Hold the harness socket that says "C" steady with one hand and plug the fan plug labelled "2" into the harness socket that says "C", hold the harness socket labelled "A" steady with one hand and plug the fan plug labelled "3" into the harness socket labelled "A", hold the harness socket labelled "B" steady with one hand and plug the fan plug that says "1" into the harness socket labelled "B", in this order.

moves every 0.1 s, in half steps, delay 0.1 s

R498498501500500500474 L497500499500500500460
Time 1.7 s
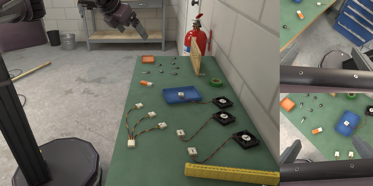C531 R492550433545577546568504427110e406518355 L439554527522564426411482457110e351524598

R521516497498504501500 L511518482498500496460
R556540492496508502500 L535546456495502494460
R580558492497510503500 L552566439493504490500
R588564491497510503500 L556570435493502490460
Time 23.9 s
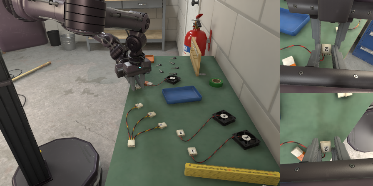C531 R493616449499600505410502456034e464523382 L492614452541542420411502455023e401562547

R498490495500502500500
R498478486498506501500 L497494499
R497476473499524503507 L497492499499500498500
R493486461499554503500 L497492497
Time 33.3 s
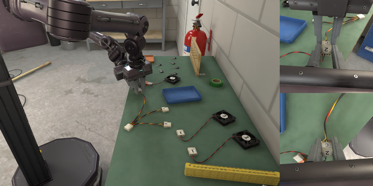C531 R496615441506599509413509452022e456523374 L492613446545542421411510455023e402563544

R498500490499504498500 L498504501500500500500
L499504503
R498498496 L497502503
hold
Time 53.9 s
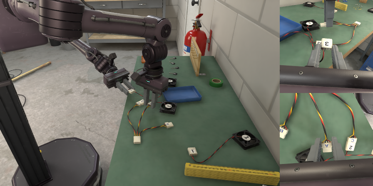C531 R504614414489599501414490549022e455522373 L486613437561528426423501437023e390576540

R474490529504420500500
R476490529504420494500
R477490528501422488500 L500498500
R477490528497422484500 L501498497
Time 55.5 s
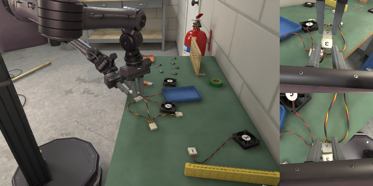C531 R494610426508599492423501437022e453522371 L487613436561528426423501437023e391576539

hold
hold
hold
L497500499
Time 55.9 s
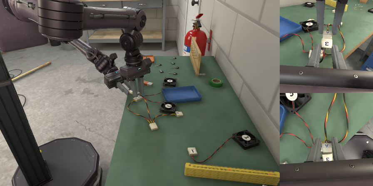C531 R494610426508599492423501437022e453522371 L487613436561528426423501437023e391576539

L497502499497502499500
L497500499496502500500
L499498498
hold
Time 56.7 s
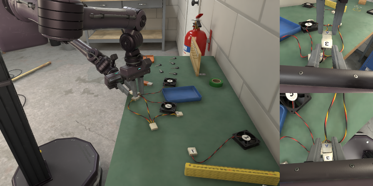C531 R494610426508599492423501437022e453522371 L487613435560526425422500437023e391576538

L499498498
hold
L499498498
L499498498
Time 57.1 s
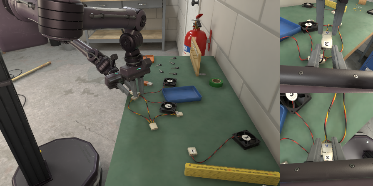C531 R494610426508599492423501437022e453522371 L487613435560526425422500437023e391576538

L501496497
hold
hold
hold
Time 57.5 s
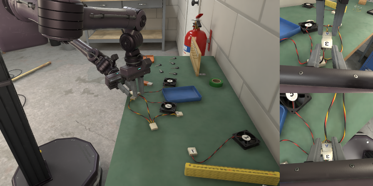C531 R494610426508599492423501437022e453522371 L488613434560526425422500437023e392576537

hold
hold
R495498504 L499494494
R494498505503500501500 L502490490499500498500
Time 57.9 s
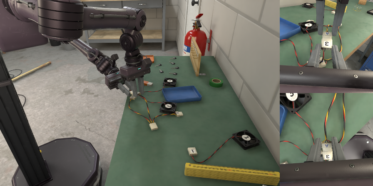C531 R494610426508599492423501437022e453522371 L488613434560526425422500437023e392576537

R491498509505502502500 L501486487497498499500
R488500512505504502500 L502482484497496497500
R491500513503496503500 L502482484497504497500
R491502515504488505500 L503480483496512495500
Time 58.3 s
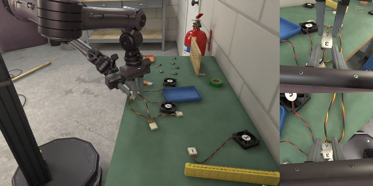C531 R494610426508599493422502438022e453522371 L488613434562527426423500436023e392576537

R491502513503496503500 L504482480496504495500
R488502512505506502500 L504482479494494496500
R488502512505500502500 L502480479496500495500
R489502514503492503500 L502480479498510495500
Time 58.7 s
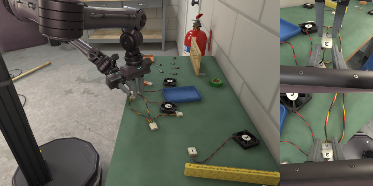C531 R494610427508599493422502437022e453522371 L489613433562526426423500436023e392576536

R489502514503498503500 L504482480497504497500
R489504514506506504500 L504482479495496498500
R489504514506500504500 L504482479494502496500
R491502513503490503500 L504482479496510495500
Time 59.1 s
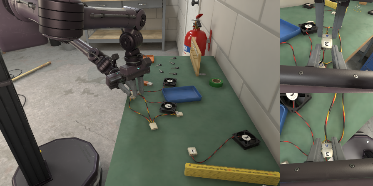C531 R494610427508599493422501438022e453522371 L489613433561527426423500436023e393575536

R489502514503492503500
R489502514506500504500 L504482480497500497500
R489502514506502504500
hold
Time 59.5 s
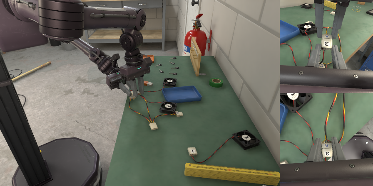C531 R494610427508599492423501436022e453522371 L489613433560527424421500438023e394575536

hold
R487502515505502502500 L502480479494498496500
R487504515505504502500 L502480479494496496500
R487504515506498504500 L502480479496504495500
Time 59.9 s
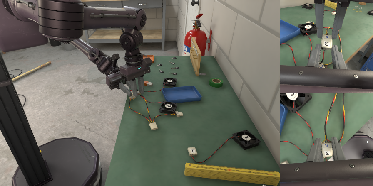C531 R494610427508599492422501437022e453522371 L489612433561527425423500437023e393575536

R489502514504490505500 L504480480498510495500
R491502513504494505500 L504482480
R492504510503500503500 L502486484497500497500
R495502502502502499500 L499496492497498499500
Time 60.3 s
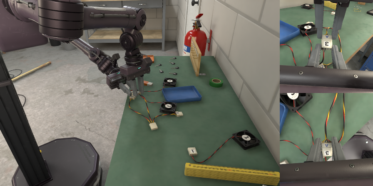C531 R494610427508599492423501436022e453522371 L489612433560527424421500438023e394575536

R499498494498502496500 L497504499500498500500
hold
R499500498 L499502503
R498498501
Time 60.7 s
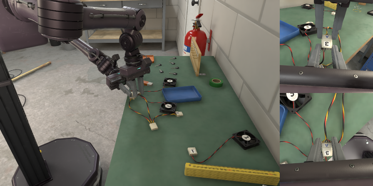C531 R494610426509599492423502436022e453522371 L489613432560526425422500438023e394575535

hold
L497500503500500500500
hold
hold
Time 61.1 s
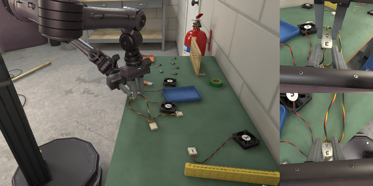C531 R494610426509599492423502436022e453522371 L489613432560526424422500438023e394575535

L496500502500498500512
hold
hold
hold
L497496499
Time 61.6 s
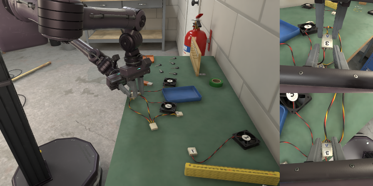C531 R494610426509599492423502436022e453522371 L489613432561527425422500437035e393575535

hold
R498498501502502499500 L495494502
R497500499503512501500 L479484522
R497502497504526500500 L463472545
R496504495506550499500 L448466565
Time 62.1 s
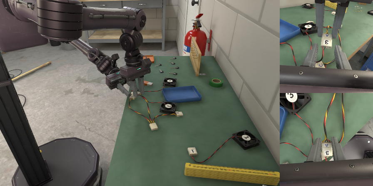C531 R495610426508599493420502440022e453522371 L488612434561527425422500437035e392575538

R496506491510572502500 L442464570
R496510486511582504500 L461476544
R496510486511586504500 L485492511
R498510486509588505500 L498500496500502500500
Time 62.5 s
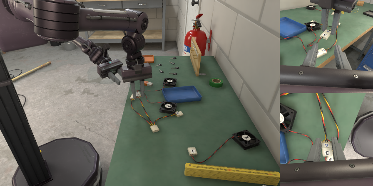C531 R494612424504600496401503486022e451522370 L478605447561527425422500437035e384575554

R498512486507590506500
R497510488505588506500
R496508486503586507500
R505508478503578501500
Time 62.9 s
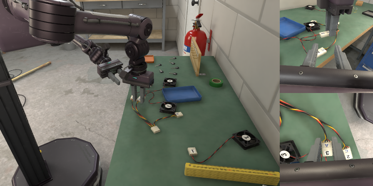C531 R494615420498600501419497558022e449522368 L478606447560527425422500438035e385575554

R516510467501568497500
R525510454499556492500e482508489 Le503500497
R532508450496544486500
R521504469498524490500
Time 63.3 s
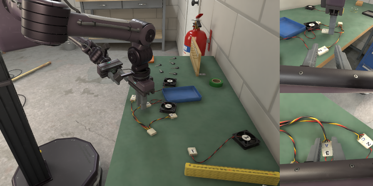C531 R499618412502600502456499590022e444523365 L478606447560527425422500438035e385575554

R504500489
R497498499499500498500 L496498502
hold
R496498502500494500500
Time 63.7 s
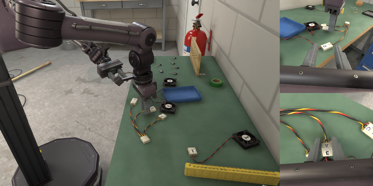C531 R501618409505600501462501593022e443524365 L478606447560527425422500438035e385575554

R490500511500466500500
R484504518500438500500
R483506521500434500500
R486508517500446500500
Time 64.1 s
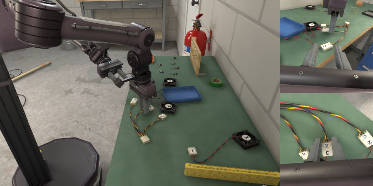C531 R499619412505600502435501576022e444523365 L478606447560527425422500438035e385575554

R490510511500464500500
R492510506500478500500
hold
hold
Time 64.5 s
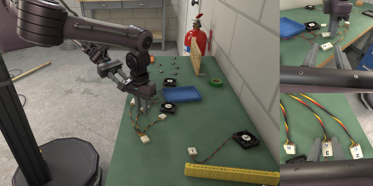C531 R497621414504600503419501558022e445523366 L478606447560527425422500438035e385575554

R498498501
hold
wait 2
R498498501500498500511
hold
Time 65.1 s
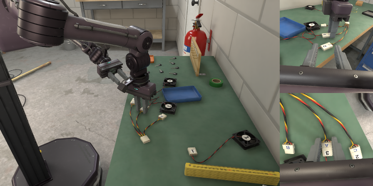C531 R497622414504600504418501558022e445523366 L478606447560527425422500438035e385575554

hold
hold
hold
hold
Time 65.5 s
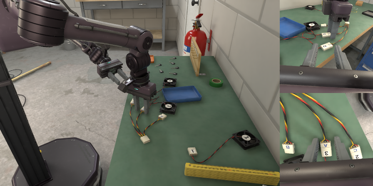C531 R497622414504600504418501557033e445523366 L478606447560527425422500438035e385575554

R497486499500502500500
R498464501502506499500
R506460504501524502480
R519476507501552506500
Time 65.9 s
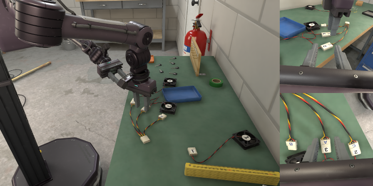C531 R498616414503600504423500564033e444523365 L478606447560527425422500438035e385575554

R530492513500572509500
R533500514496582511500
R533502514496586511500
R533504514495586509500
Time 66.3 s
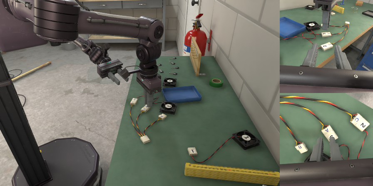C531 R505616417498600502466497594013e451522370 L478606447560527425422500438035e385575554

R527506512494572507500
R519512509496552506500e534496531
R515516504498530501500e522496521
R517516499498512495500e512500512
